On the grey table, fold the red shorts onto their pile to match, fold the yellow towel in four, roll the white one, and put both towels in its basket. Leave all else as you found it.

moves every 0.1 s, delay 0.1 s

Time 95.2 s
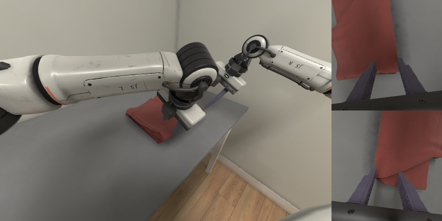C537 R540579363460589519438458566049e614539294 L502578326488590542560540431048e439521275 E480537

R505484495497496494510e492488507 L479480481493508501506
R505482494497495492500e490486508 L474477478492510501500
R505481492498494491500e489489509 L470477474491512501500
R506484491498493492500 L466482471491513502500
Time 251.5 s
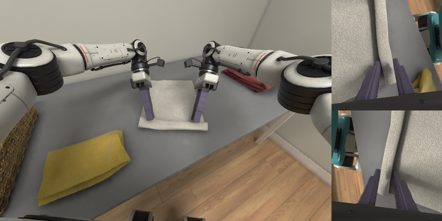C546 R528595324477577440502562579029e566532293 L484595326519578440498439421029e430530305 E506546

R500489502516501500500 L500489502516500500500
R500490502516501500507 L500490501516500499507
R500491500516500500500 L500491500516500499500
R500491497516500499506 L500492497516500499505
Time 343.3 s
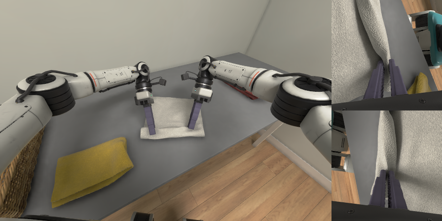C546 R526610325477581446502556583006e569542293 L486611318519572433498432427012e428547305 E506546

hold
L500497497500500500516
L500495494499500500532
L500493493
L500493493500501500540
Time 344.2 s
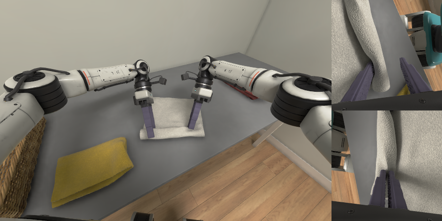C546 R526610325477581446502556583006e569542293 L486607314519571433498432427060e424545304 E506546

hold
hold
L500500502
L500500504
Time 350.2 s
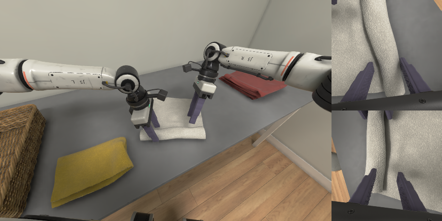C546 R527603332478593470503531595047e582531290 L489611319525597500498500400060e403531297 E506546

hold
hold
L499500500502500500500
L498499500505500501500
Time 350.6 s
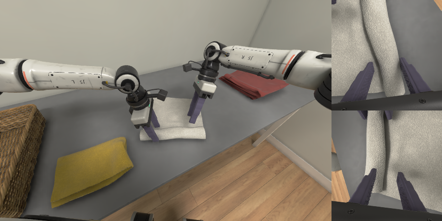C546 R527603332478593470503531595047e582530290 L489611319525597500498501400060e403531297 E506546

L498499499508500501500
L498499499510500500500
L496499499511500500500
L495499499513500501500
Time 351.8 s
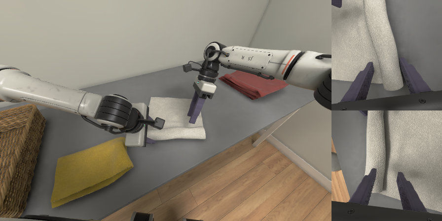C546 R527603332478593470503531595047e582530290 L486610318522590539497540408060e399528294 E506546

L500500500
hold
L500500500500500500488
L499502500
L499503501500500500476
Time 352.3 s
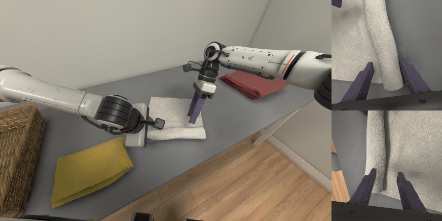C546 R527603332478593470503531595047e582530290 L486610318522590539497540409056e399528294 E506546

L499503501
L500503501501500500490
L500503501501500500490
L500503501500500500490
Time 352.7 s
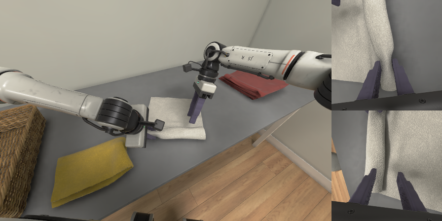C546 R527603332478593470503531595047e582530290 L486611319522589539497541409026e399529294 E506546

L500503502500500500490
L500503502500500500490
hold
hold
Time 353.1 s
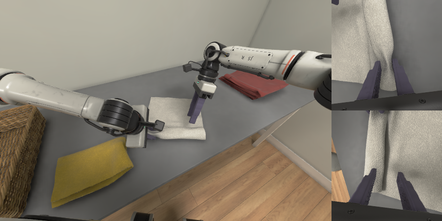C546 R527603332478593470503531595047e582530290 L486612319522589540497541409017e399530295 E506546

L500501500500500500492
hold
L499503499499500500496
hold
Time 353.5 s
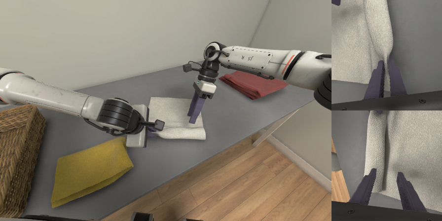C546 R527603332478593470503531595047e582530290 L486612320522589540497542409010e399529295 E506546

hold
L499503498497500501500
L499503499494500501500
L499503499490500500500
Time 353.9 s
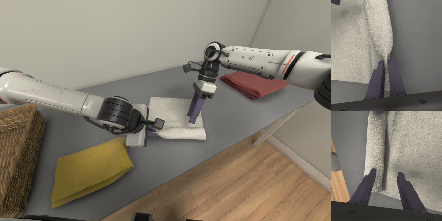C546 R527603332478593470503531595047e582530290 L486612320522590538497539408010e399529294 E506546

L499502499488500500500
L499502499486500501500
L500502499484500501500
L500502499484500501500
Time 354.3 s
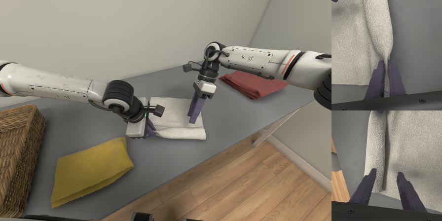C546 R527603332478593470503531595047e582530290 L486611320521595521497523403010e399528294 E506546

L500502499484500501500e509500505
L499502499483500501500
L500502499483500501500
L500502499483500500500
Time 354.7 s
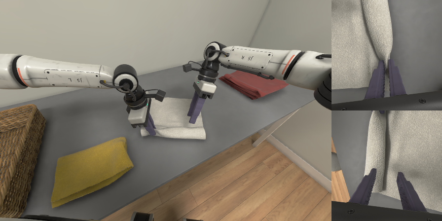C546 R527603332478593470503531595047e582530290 L486611320520598499497499400009e402528296 E506546

L500502499484500500500
L500501499484500501500
L500501499484500501500
L500502499484500501500
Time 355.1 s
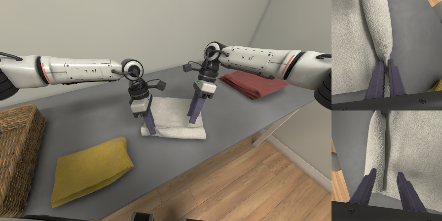C546 R527603332478593470503531595047e582530290 L486611321520595476497476403009e408532299 E506546

L500502499484500500500
L500502500484500500500
L500502500484500501500
L500503500484500501500
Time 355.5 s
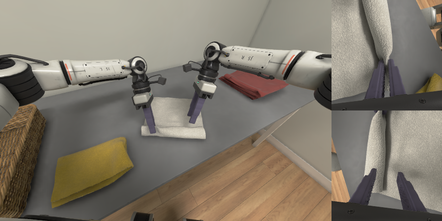C546 R527603332478593470503531595047e582530290 L486611321519587455497454411009e416537302 E506546

L500503500486500501500
L500503500488500500500
L500503499490500500500
L500503499492500500500
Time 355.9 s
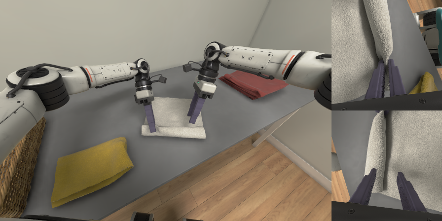C546 R527603332478593470503531595047e582530290 L486611322519576439497438422009e427543305 E506546

L500503499494500501500
hold
hold
hold
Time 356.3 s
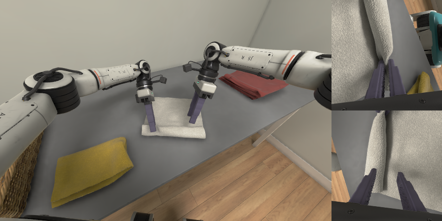C546 R527603332478593470503531595047e582530290 L486611322519573434498433426009e433546305 E506546

hold
L499502497500500500504
L499501495500500500521
L500499494
L500496492499500500540
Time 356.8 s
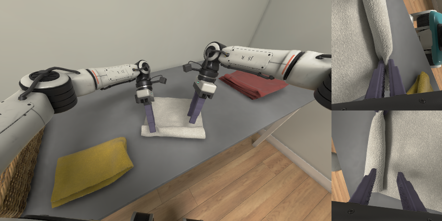C546 R527603332478593470503531595047e582530290 L486610320519573434498433426009e431545305 E506546

L499494491499500500540
L500492493500500500535
L500495500
L500497507
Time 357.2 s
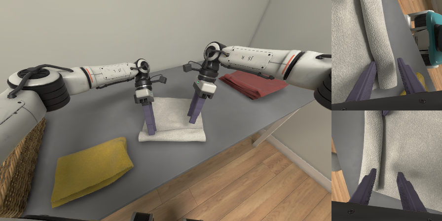C546 R527603332478593470503531595047e582530290 L486607317518573434498433426049e427544305 E506546

L501499511501500500500
L501500512
L500500513502500500500
L500501513503500500500
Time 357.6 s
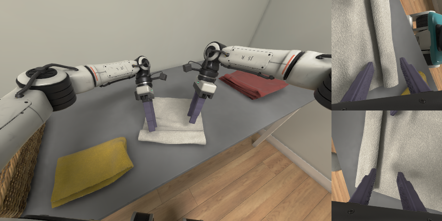C546 R527603332478593470503531595047e582530290 L486607322519574435498434425060e431544305 E506546

L501501513505500500500
L501500514507500500496
L500499514510500499500
L500497514513500499493
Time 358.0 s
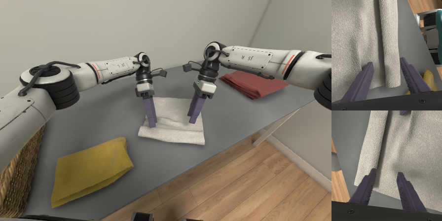C546 R527603332478593470503531595047e582530290 L486607328519579442498441419060e434543305 E506546

Re500500500 L500495512514500500500e481481498
L501493509513500500497
L500493507512500499500
L500494505510500499500
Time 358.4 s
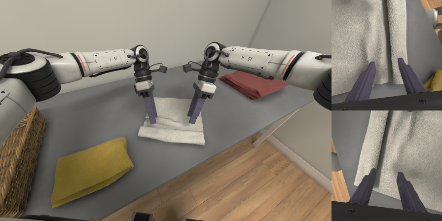C546 R527603332478593470503531595047e582531290 L486605333519589459497459409051e426536305 E506546

L500495504507500500500
L500496503505500500500
hold
L500500500
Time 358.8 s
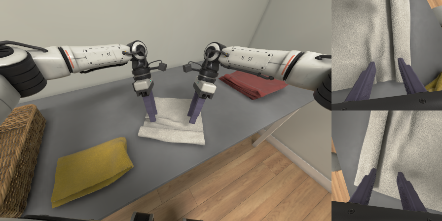C546 R527603332478593470503531595047e582531290 L486603335519593469497469405051e420532303 E506546

hold
L501500500500500500500
L500500500501499500497
R501499503501502499500 L499499503501497501500
R502497506502505498497 L499497506502495502500
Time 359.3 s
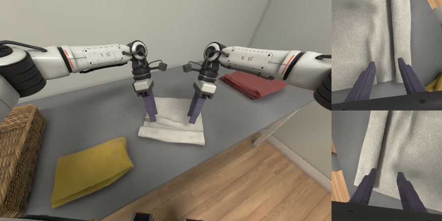C546 R527603332478593470503531595047e582531290 L486603335520593469498469405051e420532303 E506546

R503496509503508497500 L500496509503492502500
R504496511503510496500 L499495512504490503496
R505495514504512495500 L498495515504488504500
R505494516505514495497 L499495516505486504500
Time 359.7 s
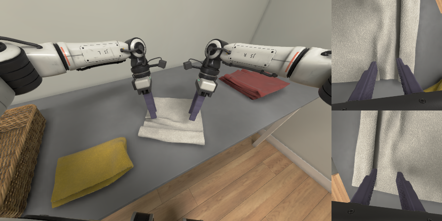C546 R528602336479595476515527595044e582528289 L486601339519595475510473404044e419529303 E506546

R505495516505514496500 L499496516505485504500
R505496516504514496500 L499496516505485504495
R505497516504515496500 L499497516505485504500
R505497515505515496496 L499497516505485504500
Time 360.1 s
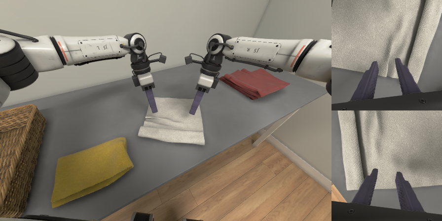C546 R530600343482598487537519591041e582525289 L485599346518597486533481407039e420526303 E506546

R505497515505515496500 L499498516505485503500
R504498515504515497500 L499498516504485503497
R504499515504515497500 L499499516504485502500
R504499514504515498500 L499499516504485502500
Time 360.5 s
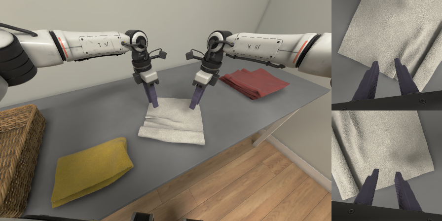C546 R532598350486599497559511580037e582523289 L485598353514599497554489417036e422524303 E506546

R503499514504515499500 L499500514504485502500
R503500514504516499497 L500500514504484501500e505493499
R503501513504516500500 L500501514505484500500
R502501512505515501500 L500501514505485499500
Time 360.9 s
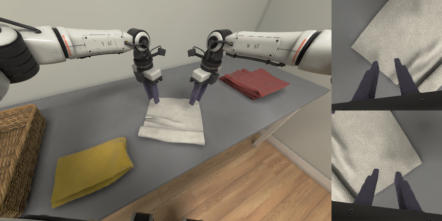C546 R534598357489599507578504562037e581521289 L485598360511599507575496434036e425521302 E506546

R502501512506514501497 L500502513505486499500
R502502512506515500500e500493498 L501501512506485499497
R502503511506515501500e500492498 L501502512507485499497
R502502511507514501500e502494498 L500503512507486499500
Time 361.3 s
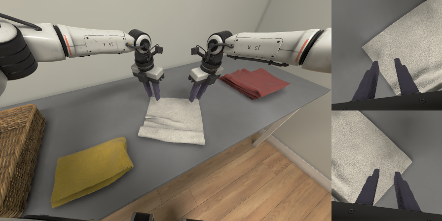C546 R535599361491598516589501545034e581520288 L485599365510598516587499450036e425520302 E506546

R503504511507514501500 L500503512507486499500
R502504512507515501500 L500504512507485498500
R502505512507515501500 L500505513507485498500
R502506512507514501500 L500507513507486499500
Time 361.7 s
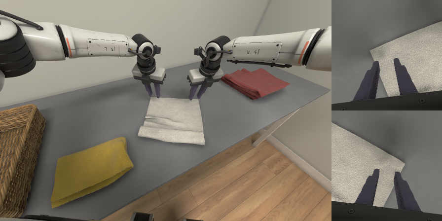C546 R536600367494596528597499523034e581518287 L485600371507595529596501472033e426519302 E506546

R503509512506513501500 L500509513506487499500
R502512512506512501500 L500512513506489499500
R501517512505508500500 L500517512504492499500
R501521509502504500500 L500521510502495499500
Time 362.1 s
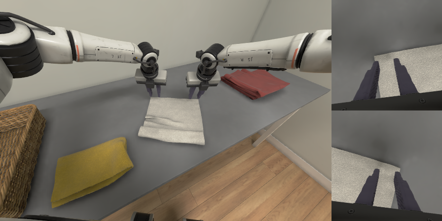C546 R537604372500592538600499503034e579518288 L485604377502592539600502491033e430520303 E506546

R501520506501502500500 L500520506
R501515503 L499515502
R500508500 L500507501501500500500
hold
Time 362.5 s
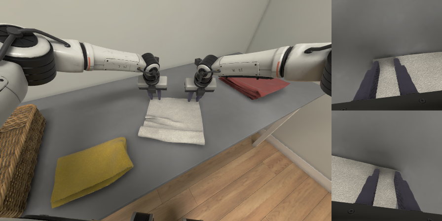C546 R537613375501592540600499499034e576523290 L485613379501592540600501496033e432525304 E506546

R499500500500500500497
hold
hold
R500500500500500500509
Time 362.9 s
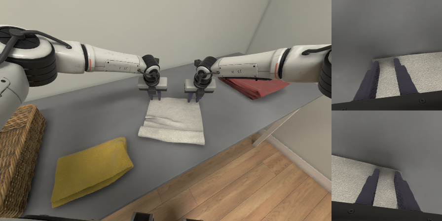C546 R537613375501591540600499499034e576523290 L485613380501591541600501496033e433525304 E506546

hold
hold
hold
hold
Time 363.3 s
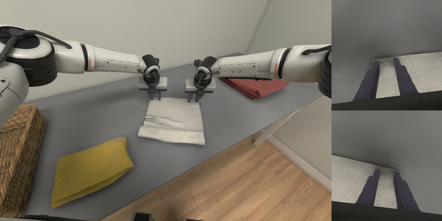C546 R537613375501591540600499499033e576523290 L485613380501591541600501496033e432525304 E506546

hold
R500501500500500500493 L500501500500500500493
R500502500 L501502500
hold
R500502500 L500502500
R500503500 L500503500
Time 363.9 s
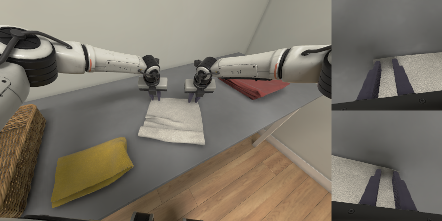C546 R537613375501591541600499499026e576524290 L485613380501591541600501496026e433525304 E506546

R500503500
R499503500500500500496 L500503500500500500496
L501503500
R499504500499500500495 L501503500499500501495
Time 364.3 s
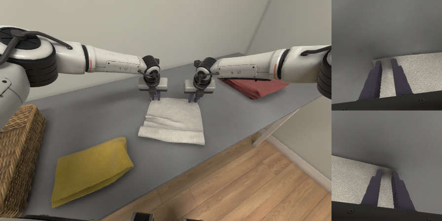C545 R537614375501591541600499499022e576524291 L485613380501591541600501496022e433525305 E506546

R498504500 L502503500
R498503500500500500495 L502504500500500500495
R498504500 L502504500
R498504500499500500495 L501503499499500500496
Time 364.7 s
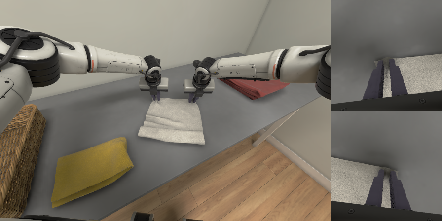C545 R536614375501591541600499499014e575524291 L486613380501591542600501496013e434526305 E506546

R498504500 L502504500
R498504499499500500497 L501504500500500500497
R498504499 L501504500
R499504500 L500504500
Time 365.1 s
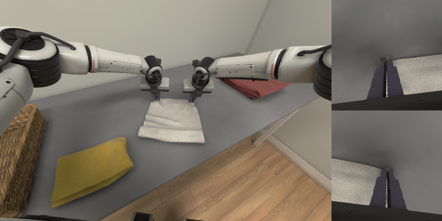C545 R535613375501591541600500499004e575524291 L487613380501591542600501496004e434526305 E506546

R499504500 L501504500
R499505500 L501505500
L501505500
R499504499 L501504500
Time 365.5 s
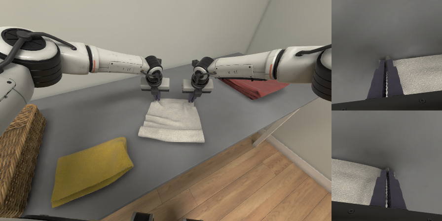C545 R534613376501591541600499499004e574524291 L488613380501591542600501496004e435526305 E506546

hold
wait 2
R499504501500500500500 L500504501
R499503502501499500500 L500503503501500500500
R499501503502499500500 L500501506502500500500
